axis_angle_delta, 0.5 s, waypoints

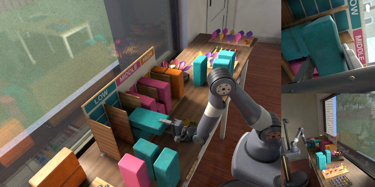R 551 152 222, 100 0 -6, 6 1 100, 54. Base. Camera 69 848 1094, 52 -61 -60, -82 -55 -16

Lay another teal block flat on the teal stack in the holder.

position: 9.2 0.0 -1.0; rotation: 0.82 -0.57 0.02 0.6; gripper: 5.1
base: 0.0 0.0 0.0
